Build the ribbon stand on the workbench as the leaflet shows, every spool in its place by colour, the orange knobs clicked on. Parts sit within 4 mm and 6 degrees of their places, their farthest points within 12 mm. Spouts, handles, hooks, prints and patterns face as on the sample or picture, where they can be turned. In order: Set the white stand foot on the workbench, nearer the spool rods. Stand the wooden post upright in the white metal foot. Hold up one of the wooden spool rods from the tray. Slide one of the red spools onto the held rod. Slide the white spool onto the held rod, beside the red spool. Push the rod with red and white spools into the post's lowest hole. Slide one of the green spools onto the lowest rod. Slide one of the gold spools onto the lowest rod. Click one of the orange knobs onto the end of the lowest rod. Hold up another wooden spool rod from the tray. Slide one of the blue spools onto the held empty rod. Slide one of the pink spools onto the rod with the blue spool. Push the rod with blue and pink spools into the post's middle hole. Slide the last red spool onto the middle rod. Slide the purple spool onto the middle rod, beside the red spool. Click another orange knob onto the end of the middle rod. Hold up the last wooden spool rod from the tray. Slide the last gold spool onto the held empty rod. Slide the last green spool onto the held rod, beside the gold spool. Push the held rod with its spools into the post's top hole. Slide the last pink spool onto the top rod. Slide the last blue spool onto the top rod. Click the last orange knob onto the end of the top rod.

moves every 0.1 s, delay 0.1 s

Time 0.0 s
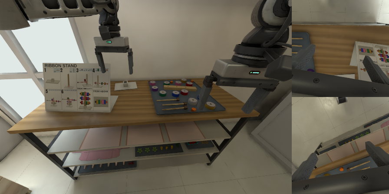C534 R556544301500600500401500513110e614502259 L471535349500600500401500512110e426491294 E507534

hold
B501500502
B502500508
B504500516
B507500525
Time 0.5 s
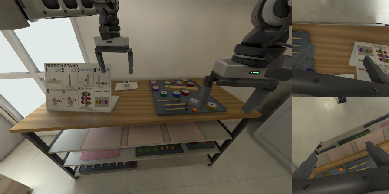C534 R556544301500600500401500513110e614502259 L471535349500600500401500512110e426491294 E507534

L499500500 B509500533
R499500501 B511501541
L499500500 B513501548
B515501554
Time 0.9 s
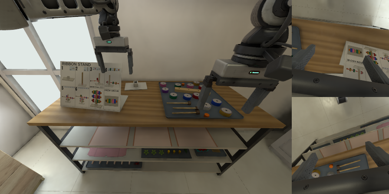C534 R556544301500600500401500513110e614501257 L471535349500600500401500512110e427491295 E507534

B517500560
B518501566
L499500500 B520501572
B521502576
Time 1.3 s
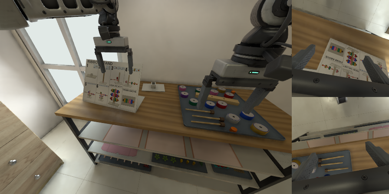C534 R556544301500600500401500513110e614501260 L471535349500600500401500512110e425491294 E507534

B521502578
B522502581
R499500500 B523501583
B523501584
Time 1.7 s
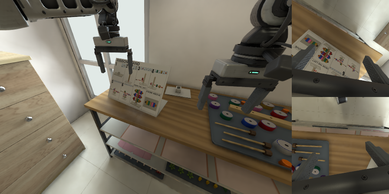C534 R556544301500600500401500513110e614501260 L471535349500600500401500512110e425491294 E507534

B523502584
L499500499 B523502583
B522502581
L500500500 B521502579
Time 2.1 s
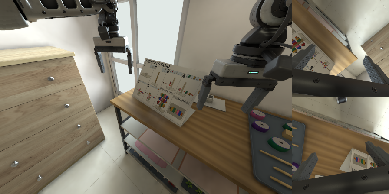C534 R555544301500600500401500513110e615501255 L471535349500600500401500512110e428491295 E507534

B521502576
B520501572
B518501567
B516501562
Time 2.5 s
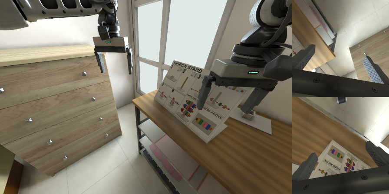C534 R555544301500600500401500513110e613501260 L471535349500600500401500512110e425491294 E507534

B515501556
L501500500 B514500549
R501500500 B512500542
B509500535
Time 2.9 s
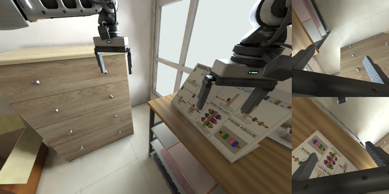C534 R555544301500600500401500513110e614501257 L471535349500600500401500512110e426491294 E507534

B507500527
R500500499 L500500500 B505500518
R501500499 B503500510
L501500500
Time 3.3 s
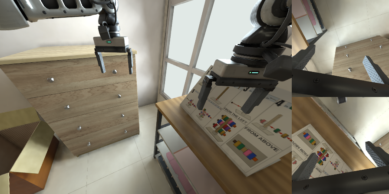C534 R556544301500600500401500513110e614501259 L471535349500600500401500512110e426491294 E507534

hold
hold
hold
hold
E495500
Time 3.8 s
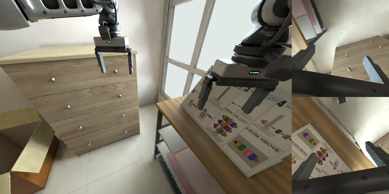C534 R556544301500600500401500513110e614501259 L471535349500600500401500512110e426491294 E507534

E477501
E448502
E415503
E385504
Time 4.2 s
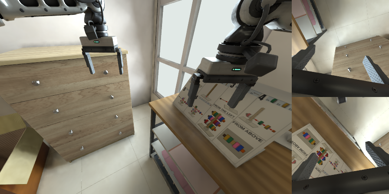C534 R546544307500600500400500500110e609501273 L456535344500600500400500500110e418491284 E500534

E362504
E348505
E344505
E351505
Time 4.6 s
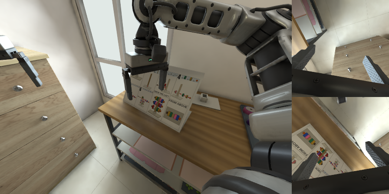C535 R494544318500600500416500445110e565501324 L399534300500600500417500445110e400491229 E467535

E367504
E392504
E425503
hold
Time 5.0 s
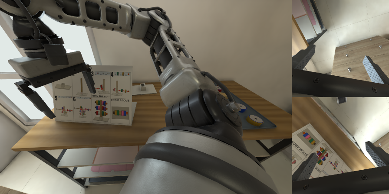C536 R444543299500600500461500408110e500500343 L375534230500600500462500408110e416490172 E433537

hold
hold
hold
hold
hold
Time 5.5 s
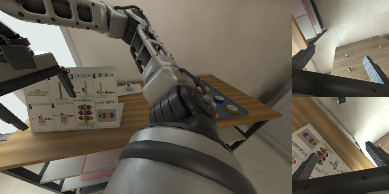C537 R440543295500600500467500406110e492500343 L375534222500600500467500405110e420490166 E429537

hold
R500494510498504500474 L502501499504497498460
R500488521496509500500 L505502497507494496460
R499482531494514500500 L508503496510492495460
R499479536494516500500 L509504496513490494472
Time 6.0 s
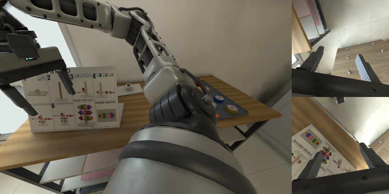C537 R440540301500600496459496409084e495501345 L377534221503600507473508404064e419491163 E429537

R499478539493517500500 L509504496514489494500
R499479538493517500500 L509504495514489493500
R500483538494517500500e515502504 L509503495514489493500
R501487537494517500500 L509503495514489493500
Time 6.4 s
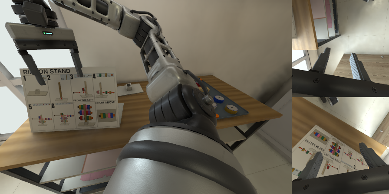C537 R440530319497599484435486425084e504504348 L381536219510595531493532405046e421497148 E429537

R502490536494518500500 L509503495513489494500
R502491535495518499500 L508503496513490494500
R502492535495518499500 L508503495514490493500
R502494535495518499500 L507503494514489493500e512514473
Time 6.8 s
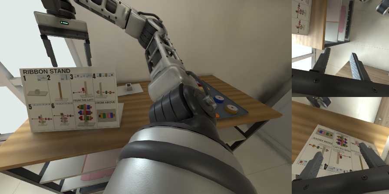C537 R440526335493597477418481447084e508506350 L385537217512585551511550414046e424503135 E429537

R503497534495518499500 L508502495514489493500
R504499533496517499500 L508502495514489493500
R504502532496518499500 L507503494513489493500
R504504531496518498500 L507502494513489494500
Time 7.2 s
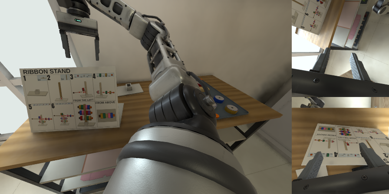C537 R442525347488596473407480468084e510508350 L388538215511573567528563427046e429509127 E429537

R505505532496518498500e504502501 L507501495514490494500
R506506532496518498500e503500501 L507501494514490493500
R506507531496518498500 L506502494514489493500
R506510530497518498500 L507502494513489494500
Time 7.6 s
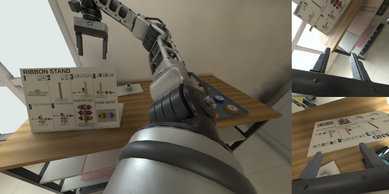C537 R444527361483594470402481496084e511509351 L391539213505557582545572447046e436517117 E429537

R507514530498518498500 L506502493513489494500
R508517529498518498500 L506502493514490493500
R509518528497518498500 L506502493514490493500
R509518528497518498500 L506502493513489493500
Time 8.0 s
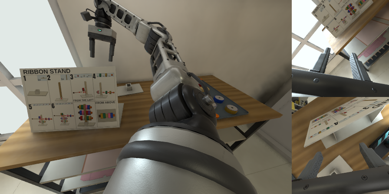C537 R447533374479593472404485523084e513511352 L393540210496539592559575470046e445526110 E429537

R509519528498519497500 L506501493513489494500
R510522528498519497500 L506501492514489494500
R510525527498518497500 L506502492514489493500
R511528526499518497500 L506502492514489493500
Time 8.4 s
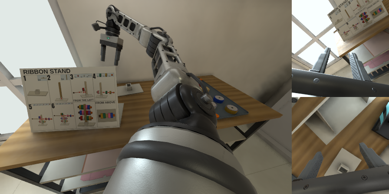C537 R451542386475593474413490549084e514514353 L396540207483521596569573496046e456533105 E429537

R512530526499518497500 L505502492514490494500e526518494
R512531525499518497500 L505502491513490494500
R512532525499518497500 L505501491513489493500
R513534524500518497500 L506502491514489493500
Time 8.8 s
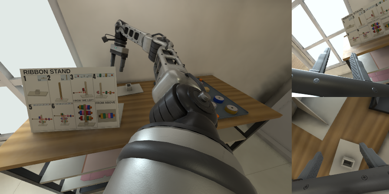C537 R456555397473594480429495570084e516519353 L398541203469504595574564522046e467540102 E429537

R515537523500519496500 L506502491514490494500
R516541522500519496500 L505502490513490494500
R516544522500518497500 L504502492511491495500
R516543521500517497500 L503501494509493496500
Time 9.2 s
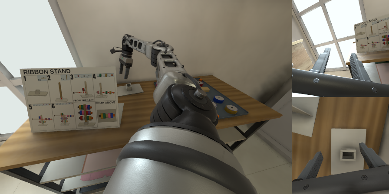C537 R463572406473595486451499587084e518524354 L400542199454489588574550545046e479550103 E429537

R514537518500515497500 L502500497505496497500
R510529514501512497500
R505516508501507498500 L500501500
hold
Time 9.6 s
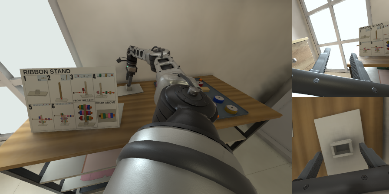C537 R469587414476597492471500596084e516529354 L401542198449486585573544552046e484555104 E429537

R500500500
hold
R500501500
R499507499
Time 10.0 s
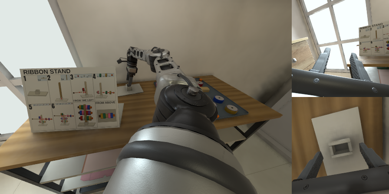C537 R469587414476597493471500596084e516529354 L401543198449486585573545551046e484555104 E429537

R498514499
R499520499
R499523499
R499521499
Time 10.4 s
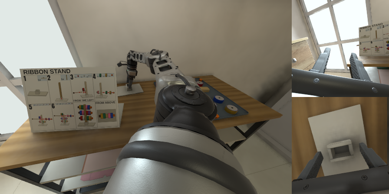C537 R468594413476597492471500596084e516531354 L401543198449486585573545551046e484555104 E429537

R499516500
R499509500
hold
hold
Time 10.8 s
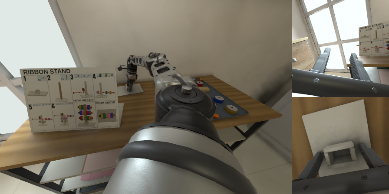C537 R468600413476597493471500596084e514533354 L401543198449486585573545551046e484555104 E429537

R500500500500500500460
R501500500500500500460
R501500500500500500460
R501500500500500500490
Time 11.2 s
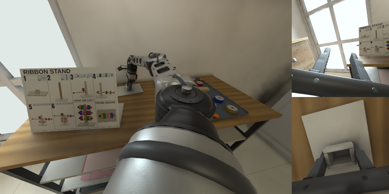C537 R468600413475597493471500596056e514533354 L401543198449486585573545551046e484555104 E429537

R500500500500500500490
R500500500500500500490
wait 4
R501491499e501493500 Le500501500
R502483497500499500500
R505474490500497500500
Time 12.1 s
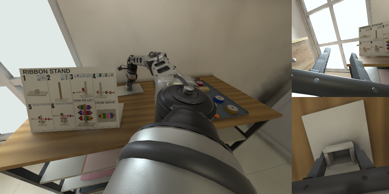C537 R469598412476597492470500595056e516531354 L401542198449486585573545551046e484555104 E429537

R508470479500494501500
R515472467500491502500
R521481459500488501500
R523487454500486501500
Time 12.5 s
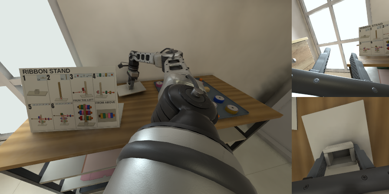C537 R474591402477597490461500592056e529530353 L401542198449486585573545551046e484555104 E429537

R522490452499486501500
R521490452499486501500 L500500498
R522490452500486501500
R523491452500486501500
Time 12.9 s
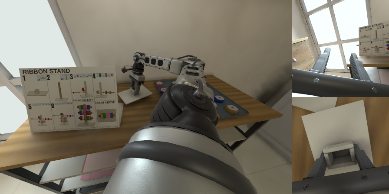C537 R483590382480597485442500582056e549536347 L401542198449486585573545551046e484555104 E429537

R523492452499486501500e532513478
R523492453499486501500e529514477
R523491453500486501500e527512476
R523491453500486500500e526509475
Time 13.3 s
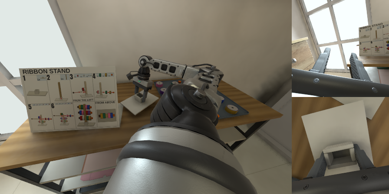C537 R493590362482597481427500568056e564542337 L401542198449486585573545551046e484555104 E429537

R522493455499486500500e523506476
R518499464499489500500e518505479
R513504474500492500500
R507507486
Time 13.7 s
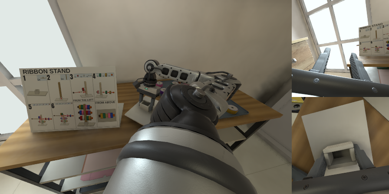C537 R502591345486597479416500555056e573545327 L401542198449486585573545551046e484555104 E429537

R503507494499498500500
R501503499
hold
hold
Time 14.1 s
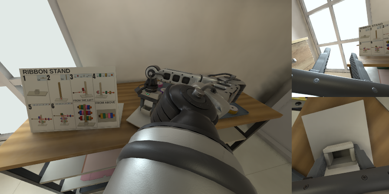C537 R503595343487597478415500552056e576545324 L401542198449486585573545551046e484555104 E429537

hold
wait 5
R500496500
R500499500500500501500
R500501500
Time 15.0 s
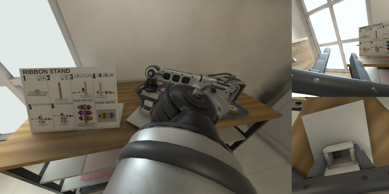C537 R503596343487597478415500552056e576545324 L401542198449486585573545551046e484555104 E429537

R500502500500500501500
R500501500
R500499500
hold
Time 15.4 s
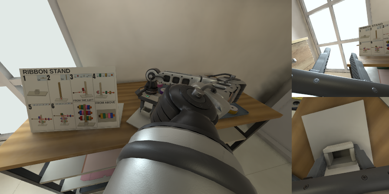C537 R503599343486596478415499552056e576545324 L401542198449486585573545551046e484555104 E429537

hold
hold
R499500499500500501521
hold
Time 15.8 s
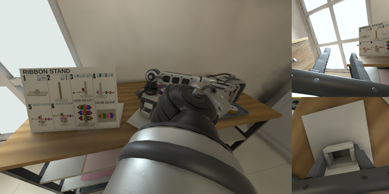C537 R503599343486597478415499552056e576545324 L401542198449486585573545551046e484555104 E429537

R500500499
hold
R501494500e500503499
R501483501e499503500
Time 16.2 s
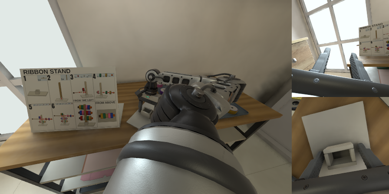C537 R503599343485596478415499552077e576546324 L401542198449486585573545551046e484555104 E429537

R502470502e499500501
R502460502500501499500
R502453502e497483508
R502449502e499472508
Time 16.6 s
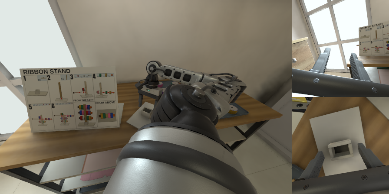C537 R503587344485597478415499552077e575545325 L401542198449486585573545551046e484555104 E429537

R501452500e500469506
R499459498e498472506
R498472498500499500500e498480505
R499488499e499491502
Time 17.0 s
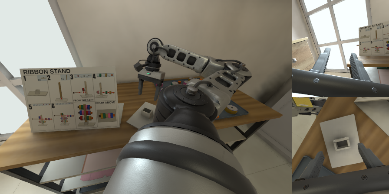C537 R503566344486597479415499552077e575531328 L401542198449486585573545551046e484555104 E429537

hold
hold
R500500500
hold
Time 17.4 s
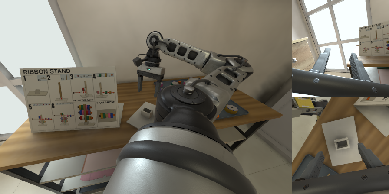C537 R503564344486597479415499552077e575531328 L401542198449486585573545551046e484555104 E429537

hold
R500500501
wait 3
B499500502
B497500509
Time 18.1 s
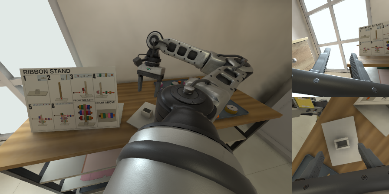C537 R503564344486597479415499552077e575531328 L401542198449486585573545551046e484555104 E429537

R500500500 B493500519
B489500529
R499500500 L501500499 B485499539
B482499548
